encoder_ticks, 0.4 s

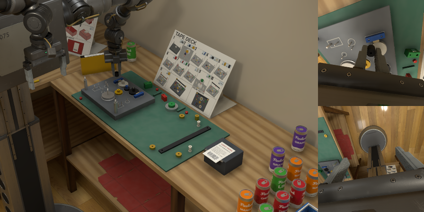R joints 130 6 -86 128 -69 35 -141, 316 -30 534, 0 0 -100, 0 -100 0, 110. L joints -25 85 -108 98 44 -11 48, -124 600 106, 0 0 -100, 56 83 0, 19. Torso joints 928. Base. Camera 1506 -688 1335, -59 57 -57, 70 72 0
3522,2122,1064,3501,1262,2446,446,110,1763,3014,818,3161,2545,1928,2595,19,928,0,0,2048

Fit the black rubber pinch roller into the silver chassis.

3521,2122,1064,3501,1262,2446,445,110,1729,2955,821,3219,2599,1843,2735,0,928,0,0,2048
